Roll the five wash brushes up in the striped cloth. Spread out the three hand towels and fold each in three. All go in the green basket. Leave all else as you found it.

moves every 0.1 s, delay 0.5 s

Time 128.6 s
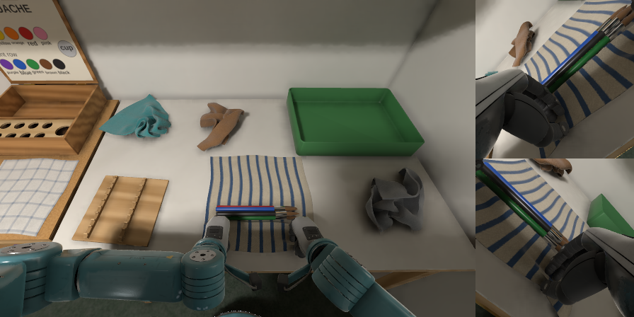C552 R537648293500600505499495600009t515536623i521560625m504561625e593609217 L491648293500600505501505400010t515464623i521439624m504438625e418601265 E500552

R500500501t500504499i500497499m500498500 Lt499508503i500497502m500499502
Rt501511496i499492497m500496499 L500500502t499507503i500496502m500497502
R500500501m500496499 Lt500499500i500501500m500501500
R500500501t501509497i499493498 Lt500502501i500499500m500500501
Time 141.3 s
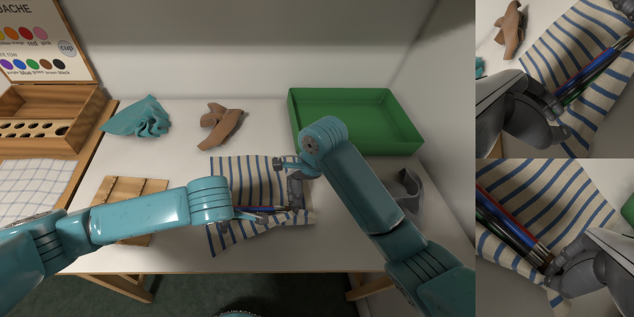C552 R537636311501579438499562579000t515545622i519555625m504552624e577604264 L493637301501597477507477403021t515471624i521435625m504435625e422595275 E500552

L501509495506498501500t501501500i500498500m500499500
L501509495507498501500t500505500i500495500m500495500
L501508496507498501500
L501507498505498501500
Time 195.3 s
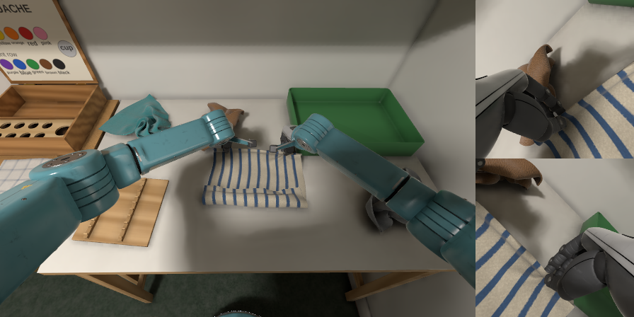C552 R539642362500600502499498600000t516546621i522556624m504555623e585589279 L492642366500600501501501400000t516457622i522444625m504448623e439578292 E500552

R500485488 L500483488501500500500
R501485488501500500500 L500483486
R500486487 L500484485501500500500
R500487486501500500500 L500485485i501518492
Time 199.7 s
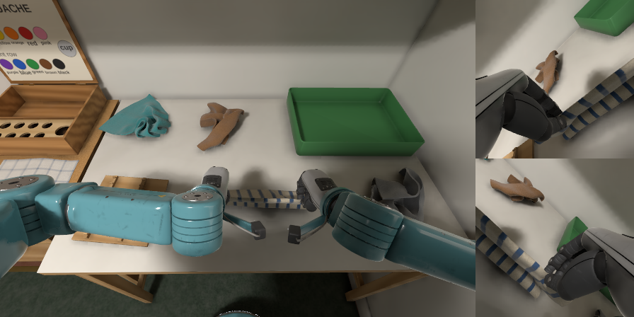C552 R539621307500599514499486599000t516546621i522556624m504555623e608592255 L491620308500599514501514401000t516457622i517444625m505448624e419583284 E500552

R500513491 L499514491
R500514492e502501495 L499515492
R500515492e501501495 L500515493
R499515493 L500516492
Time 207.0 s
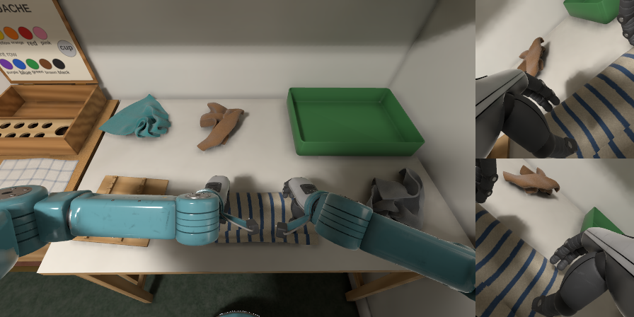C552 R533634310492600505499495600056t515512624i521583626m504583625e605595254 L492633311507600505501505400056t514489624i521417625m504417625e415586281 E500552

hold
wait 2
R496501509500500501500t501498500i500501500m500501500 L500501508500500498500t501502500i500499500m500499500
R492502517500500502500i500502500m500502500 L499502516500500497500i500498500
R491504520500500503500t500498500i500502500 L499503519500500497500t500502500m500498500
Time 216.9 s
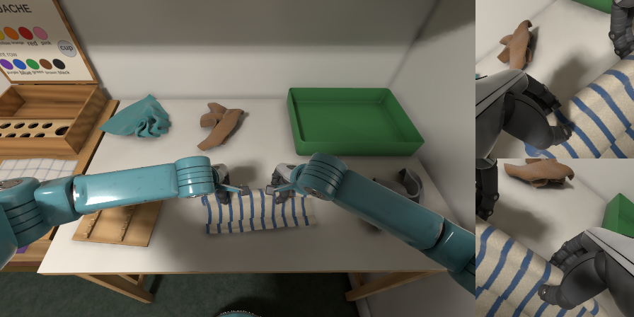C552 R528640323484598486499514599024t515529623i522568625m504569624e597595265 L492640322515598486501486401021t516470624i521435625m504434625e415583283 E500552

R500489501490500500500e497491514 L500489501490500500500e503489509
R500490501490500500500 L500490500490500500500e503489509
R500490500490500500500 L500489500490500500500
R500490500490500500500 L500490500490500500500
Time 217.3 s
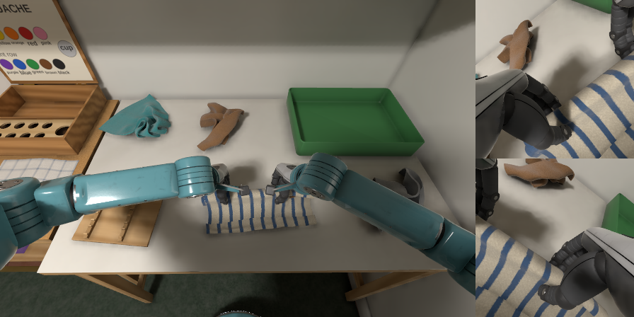C552 R528640323484598486499514599024t515529623i521568625m504568625e597595265 L492640322515598486501486401020t516470624i521435625m504435625e415583283 E500552

R500490500490500500500 L500491500490500500500i500507499
R500491500490500500500m500497499 L500491500490500500500
R500491500490500500500 L500491500490500500500m501503499
R500492499491500499500 L500492499491500500500t500490498i499507498m501504499
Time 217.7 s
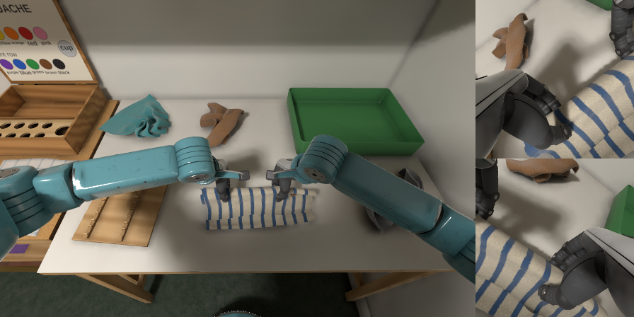C552 R528636322484595473499527596024t515529623i521568625m504568625e596592270 L492636322516595473501473404020t516470624i521435625m504435625e416579286 E500552

R500492499491500499500 L500492499491500500500
R500492499491500500500 L500492499491500500500
R500492500491500500500 L500492499490500500500i500507498
R500492499491500500500t500507499i500494499 L500493498490500500500t501491497i500507498m500503499
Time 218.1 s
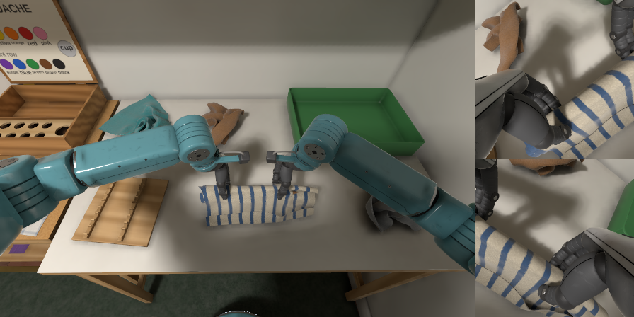C552 R528632322484590459499541591025t515529623i521568625m504568625e593589274 L492632321516590460501459409019t516470624i521436625m504435625e417577288 E500552

R500492498490500500500 L500493498491500500500t501490497
R500493498490500500500m500498500 L500493498491500500500
R500494498491500500500t501508498i500494498m500497500e495492508 L500493498491500500500
R500494498492500500500e497491508 L500493498491500500500
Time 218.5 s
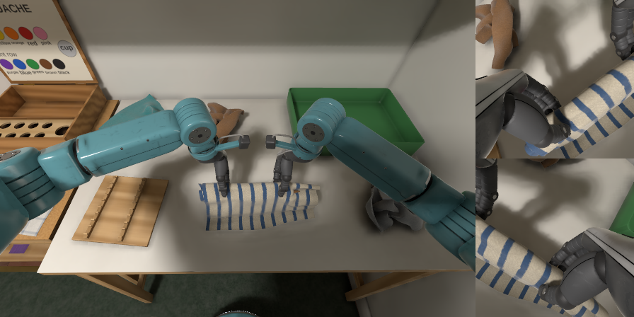C552 R528628321485584447500553585022t515530623i521567625m504567624e590587278 L493628320516584448501447415016t515468624i521437625m505437625e420575290 E500552

R500496498495500500500e498494506
R500498500498500500500 L500499500498501500500
L500500500
R500500500
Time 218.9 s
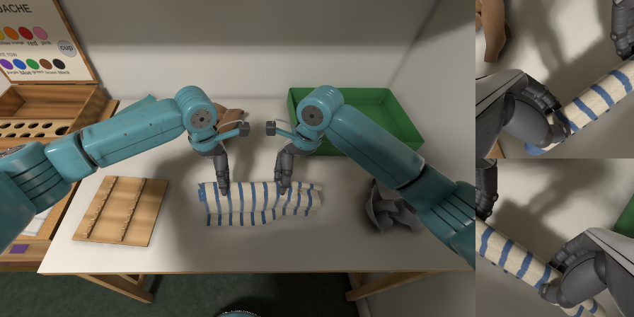C552 R528625320485576437500564577021t515530624i521566625m504567624e587585281 L492625319516577438501437423016t515468624i521437625m505437625e423573292 E500552

hold
hold
hold
hold
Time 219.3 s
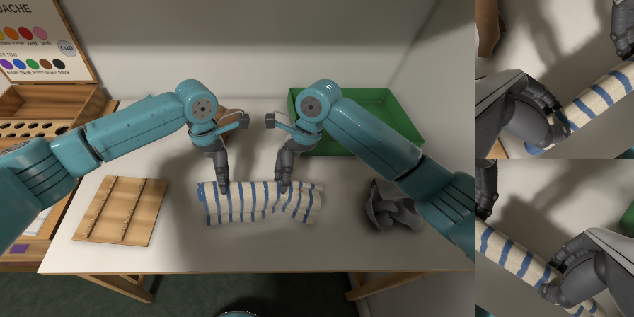C552 R528623319485570430500571571021t515530624i521566625m504566625e586583284 L492623318516570430500429429016t515469624i521437625m505437625e424573293 E500552

hold
hold
hold
hold
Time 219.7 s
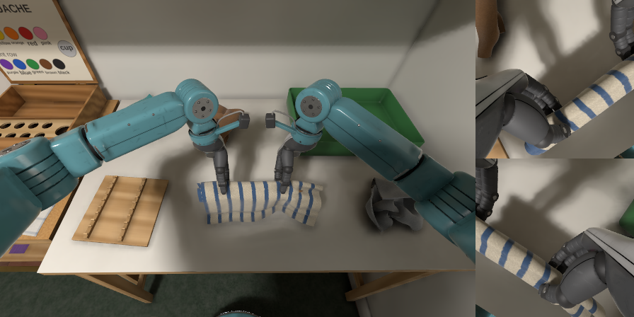C552 R528623319485570430500571571021t515530624i521566625m504566625e586583284 L492623318515570430500429429016t515469624i521437625m505437625e425573293 E500552

hold
R500502505 L500503505
R500505509499500500500 L500506509499500500500
R500507509 L500506509
R500506506499500500500 L500506506498500500500
R500506502498500500500 L500506501498500500500
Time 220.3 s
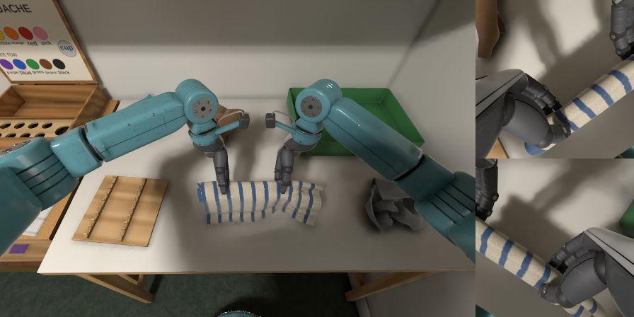C552 R528623319485570430500571571021t515530624i521566625m504566625e586583284 L492623318515570430500429429016t515469624i521437625m505437625e425573293 E500552

R500506498497500500500 L500506498497500500500
R500506495497500500500 L500505495497500500500
R500505493497500500500 L500505493497500500500
R500505491496500500500 L500505491496500500500
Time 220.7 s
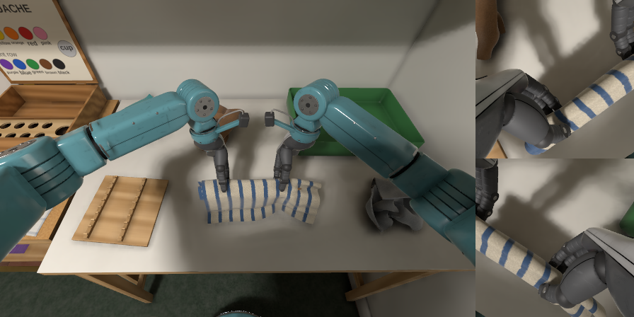C552 R528624321485569429500571570021t515531624i521566625m504566625e584582285 L492625321515569429500428430016t515469624i521437625m505437625e427573293 E500552

R500505490496500500500 L500505490496500500500
R500506490496500500500i500494499 L500506490497500500500
R500506491497500500500 L500506491497500500500
R500506492497500500500 L500506492496500500500
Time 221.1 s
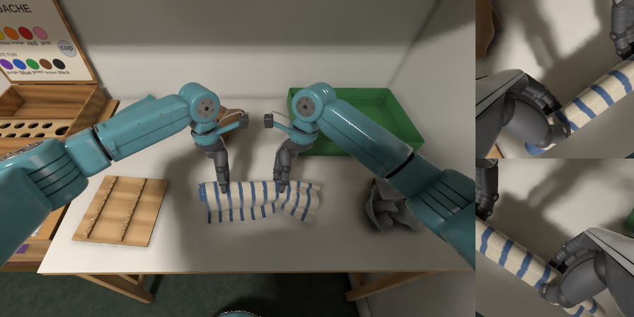C552 R528627321485566427499574567021t515531624i521566625m504566625e583583285 L492627321515566427500426433016t515469624i521437625m505437625e428574293 E500552

R500506493496500500500 L500507493496500500500
R500507493496500500500t500508498i499493498 L500507493496500500500
R500508493497500500500 L500507492496500500500
R500508493497500500500m500497499 L500508493497500500500
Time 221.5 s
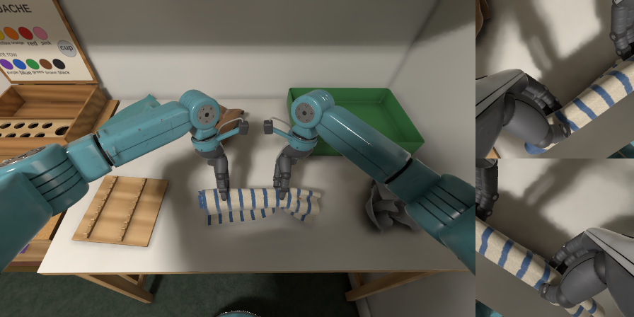C552 R528629317485563424500577563020t515531624i521566625m504566625e583584283 L492629317515563424500423437016t515468624i521437625m505437625e428576292 E500552

R500508493496500500500 L500508493497500500500
R500509493496500500500 L500509493496500500500
R500509493497500500500 L500509493496500500500
R500509494496500500500 L500509494496500500500
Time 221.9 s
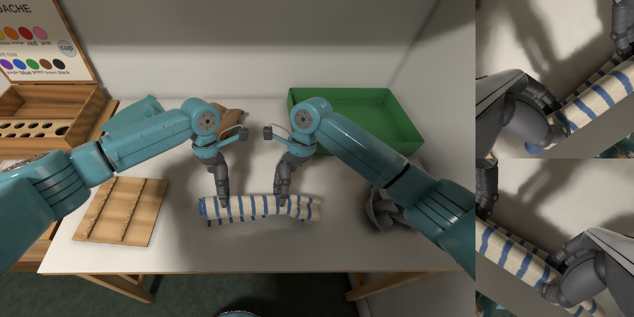C552 R528632313485558420500581559020t515531624i521566625m504566625e583586282 L492632313515558420501419441016t515468624i521437625m505437625e428578291 E500552

R500509495496500500500 L500509495496500500500
R500510495496500500500 L500510495495500500500
R500510495496500500500 L500510495496500500500
R500507497497500500500 L500507497498500500500
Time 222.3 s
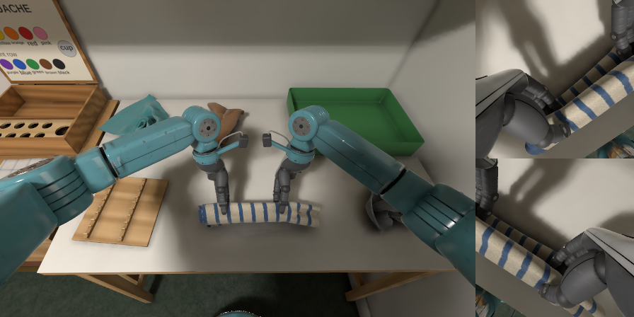C552 R528635310485554417500584554020t515531624i521566625m504566625e582588281 L492635310515554417500416446016t515468624i521438625m505437625e429580290 E500552

L500502499
L500500500e499497502
hold
hold
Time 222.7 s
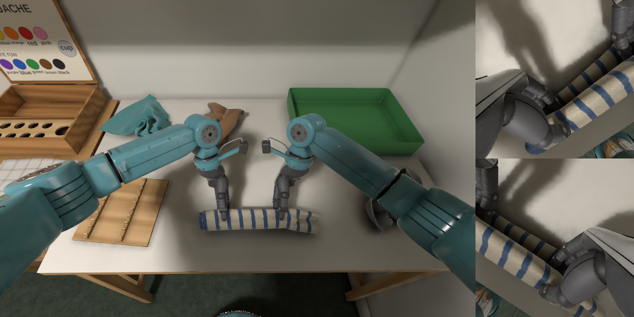C552 R528639308485549414500587549020t515531624i521566625m504566625e581589280 L492639307516548414501413451016t515468624i521438625m505437625e431582289 E500552

hold
hold
hold
hold
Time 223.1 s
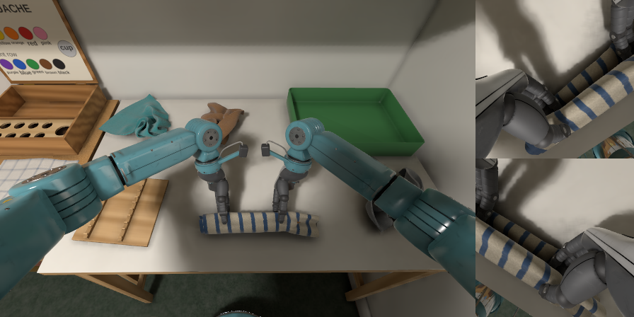C552 R528641307485546413500588547020t515531624i521566625m504566625e580590280 L493641306515547413501412453016t515468624i521438625m505437625e432582289 E500552

hold
hold
hold
hold
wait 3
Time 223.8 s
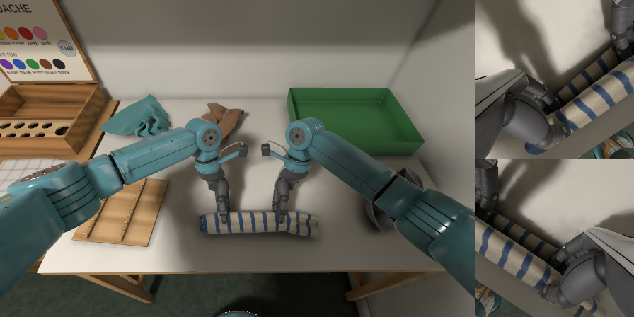C552 R528641307485546413500588547020t515531624i521566625m504566625e580590280 L492641307515547413501412453016t515468624i521438625m505437625e431582289 E500552

hold
hold
hold
hold
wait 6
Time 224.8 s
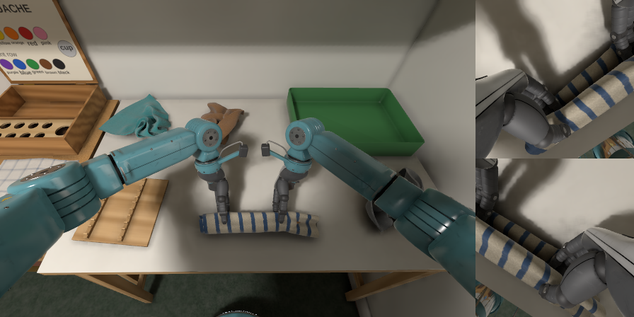C552 R528641307485546413500588547020t515531624i521566625m504566625e580590280 L492641307515547413501412453016t515468624i521438625m505437625e431582289 E500552

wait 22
R500497498 L500498498
R500495495 L500495496
R500495494 L500495494
R500496494 L500495494499500500500
R500497494e506498499 L500496494
R500497494e507497500 L500498494
R500498494499500500500e506497500 L500499493
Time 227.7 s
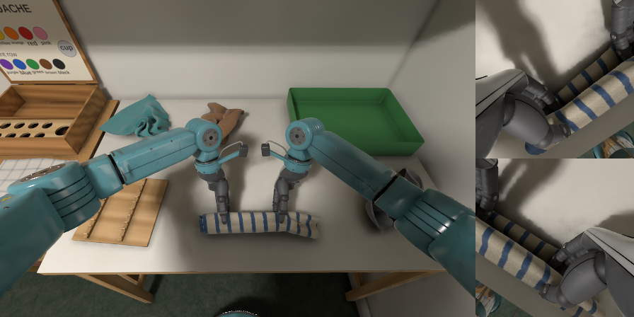C552 R528641307485546413500588547020t515531624i521565625m504566625e580590280 L493641306515547413501412453016t515468624i521437625m505437625e431582289 E500552

R500500493e505498500 L500500493499500500500
R500500492499500500500 L500500492
R501500492499500500500 L500500492498500499500
R500500491498500500500 L500500491
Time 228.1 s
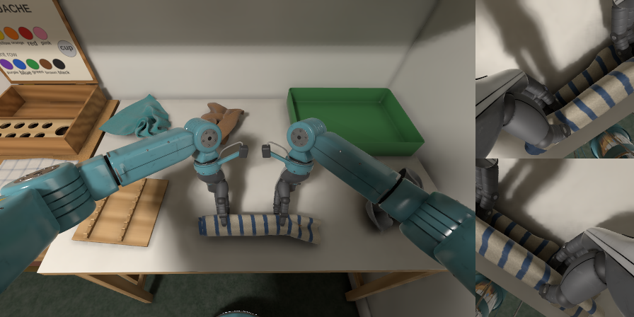C552 R528639304485546413500588547020t515531624i521565625m504566625e583590279 L493639304516546413501412453016t515468624i521437625m505437625e429582288 E500552

R500500491 L500500491499500500500
R500500491499500500500 L500500491499500500500
R500500491499500500500 L500500491498500500500
R500500494 L500500494
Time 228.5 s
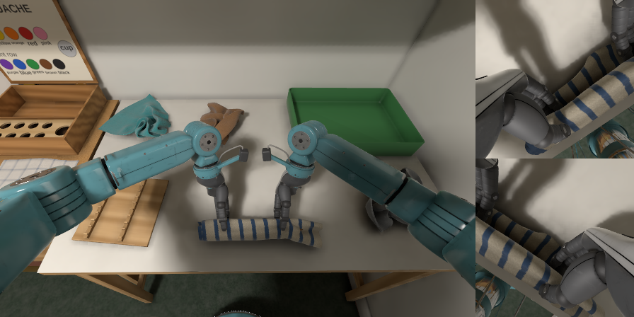C552 R528638301485546412500589546020t515531624i521565625m504566625e585589279 L493638301516546412501411454016t515468624i521437625m505437625e428583287 E500552

hold
hold
hold
hold
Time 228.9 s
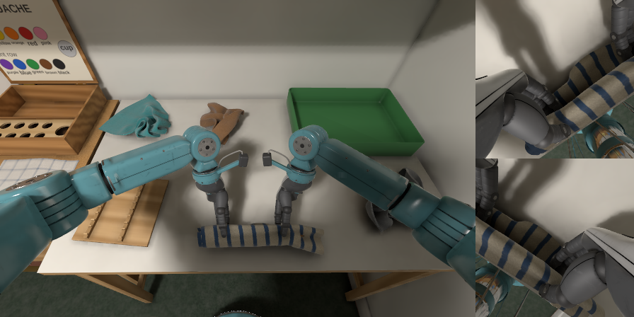C552 R528638297485544412500589545020t515531624i521565625m504566625e587590277 L493638297516544412500410455016t516468624i521437625m505437625e426584286 E500552

hold
hold
hold
hold
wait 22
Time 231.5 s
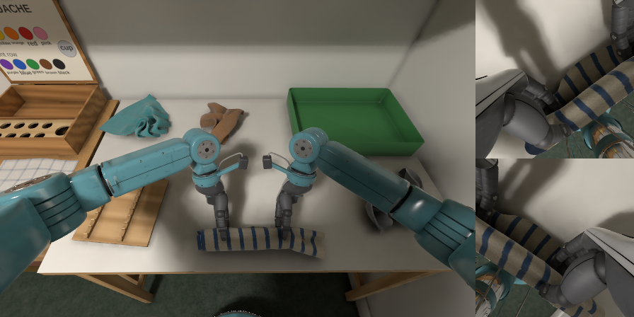C552 R528638296485543411500590544020t515531624i521565625m504566625e587591276 L493638295516543411500410457016t516468624i521437625m505437625e425585286 E500552

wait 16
R500500497497500500500 L500500497498500500500
R500501494495500500500e500497503 L500501494495500500500
R500501494494500500500e500495504 L500501494494500500500
R501501496494500500500e499496505 L501500495494500500500
R500501497493500500500e497497505 L500500497493500500500
R500501498494500500500i500494499 L500501498494500500500
R500501500496500500500e498496505 L500501500496500500500
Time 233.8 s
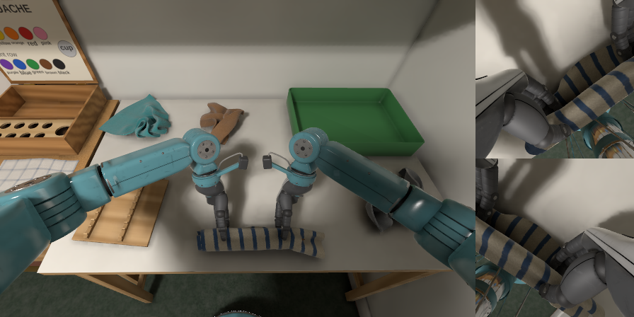C552 R528638295485542411500591542020t515531624i521565625m504566625e587591276 L493638295516542411500409457016t516468624i521437625m505437625e425585285 E500552

R500502501498500500500e499495505 L500502501497500500500
R500502502498500500500t501509498e498496504 L500503502
R500504503 L500504503499500500500
R500505504499500500500i500494498 L500505504499500500500
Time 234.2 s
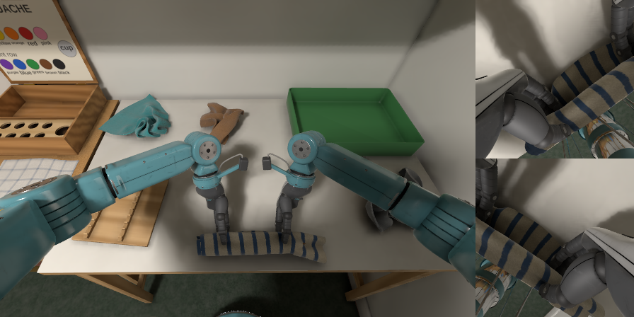C552 R528638293485533407500594534020t515531624i521565625m504566625e586589278 L493638292516533407500406466016t516468624i521437625m505437625e427586285 E500552

R500504505499500500500i500493498 L500504505498500500500
R500502504m500497499 L500502504
L500501502
hold
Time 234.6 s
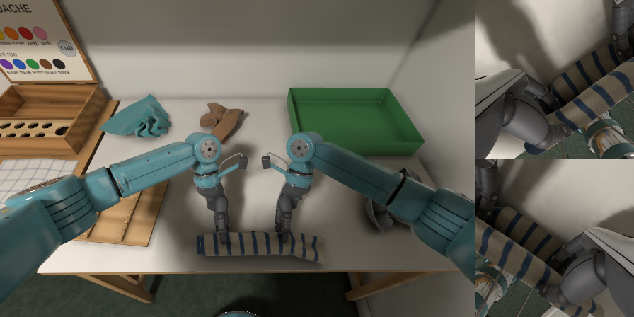C552 R528639293485529405500596529019t515531624i521565625m504566625e585588280 L493639293516529406500404471016t516468624i521437625m505437625e429586285 E500552

hold
L500499500
R500499500 L500499500501500500500t500493498i500505499m500502500
Rt501506499i500496499m500498500 L500499501t500499499i500500499m500499500
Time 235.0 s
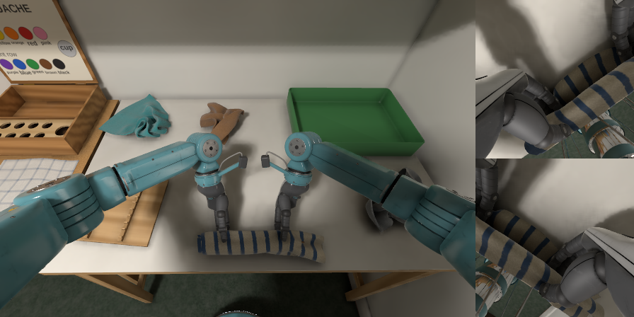C552 R528640295485527405500596528019t515531624i521565625m504565625e583587281 L493640294516527405500404473016t516468624i521438625m505437625e432586286 E500552

R500499501501500500500t500499500i500501500m500501500 L500499501501500500500t500503500i500497500m500497500
R500499502t500494500i500504500m500504500 L500498502t500507500i500493500m500493500
R500498503501500500500t500495500i500503500m500502500 Lt500506501i500495501m499496501
R500499504t500493500i500504500m500504500 L500499504501500500500t500505500i500496500m499495500
R500499505 L500499506t500503500i500498500
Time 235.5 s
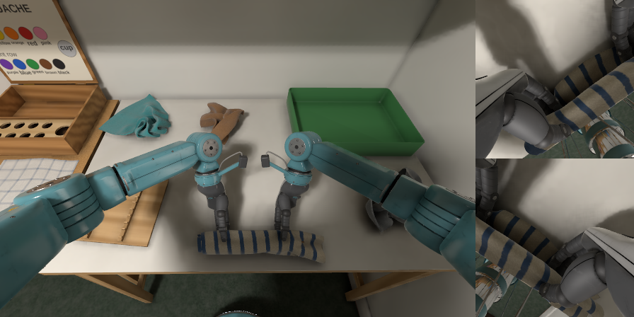C552 R528640295485528405500596528018t515531624i521565625m504565625e583587281 L493640295516527405500404472016t515468624i521438625m505437625e432586286 E500552

R500499508501500500500t500497500 L500499509m500498500
R500499511 L500500511i500499500
R500500513 L500500512501500500500t500501500i500499500
R500500513i500501500m500501500 L500499512t500501500i500499500
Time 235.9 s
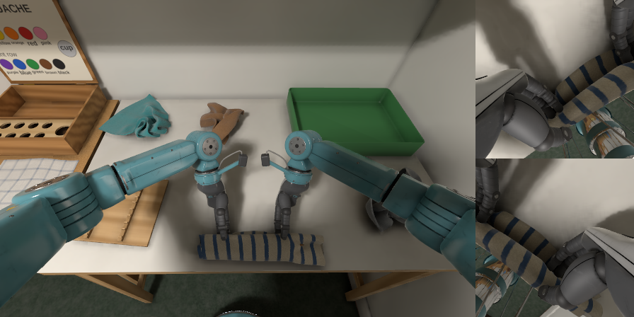C552 R528640296485529405500596529026t515527624i521568625m504568625e583587281 L493640295516528405500404471027t515474624i521432625m504431625e432585286 E500552

R499499511501500500500 L500499511
R500499509502500500500t500499500i500501500m500501500 L500499509501500500500t500502500i500499500m500499500
R500498507506500500500i500501500 L500497507506500500500i500499500
R499496505510500500500t500498500i500501500m500501500 L500496506511500500500i500498500m500498500
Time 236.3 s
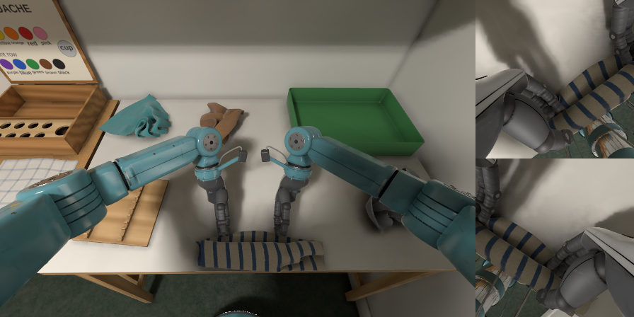C552 R528639299485530406500595530033t515523624i521571625m504571625e581586283 L493640299516529406500404471032t515477624i521430625m504429625e434584288 E500552

R500494504512500500500i500501500 L500494505513500500500
R500493504513500500500t501498500i500502500m500502500 L500493503512500500500t500502500
R501492504513500500500i500501500 L500492503512500500500i500499500
R500491503512500500500t500498500i500501500m500502500 L500491503513500500500i500499500m500499500e483493501
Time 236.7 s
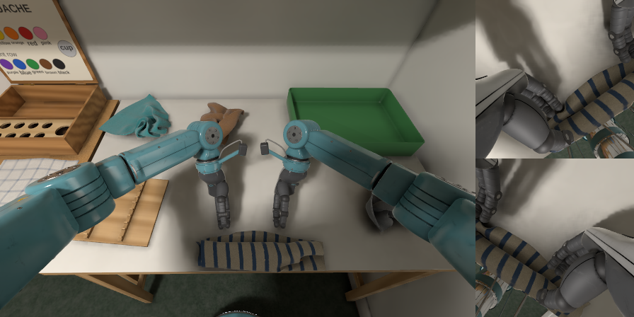C552 R528639303485530406500595531034t515523624i521571625m504571625e578584285 L493639303516530406500405470033t515477624i521429625m504429625e437582289 E500552

R500490502512500501500i500501500 L500490502513500500500
R500489501513500501500i500502500 L500489501512500500500t500501500i500499500m500498500
R500488500513500500500i500501500 L500489501512500500500i500499500
R500489500511500500500 L500489500511500500500
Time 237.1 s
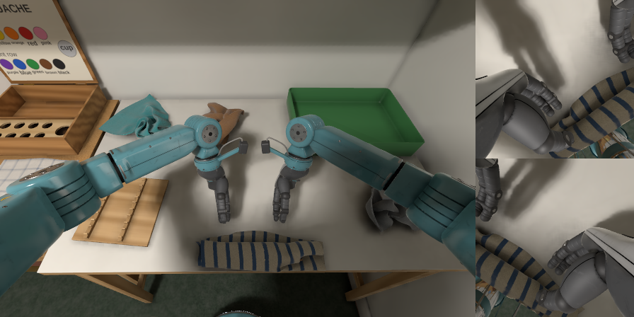C552 R528638306485546412500588547037t515521624i521573625m504573625e584584284 L493638306516546413500411454037t515479624i521427625m504427625e430581289 E500552

R500493500507500500500 L499493500507500500500
hold
L500500500
hold
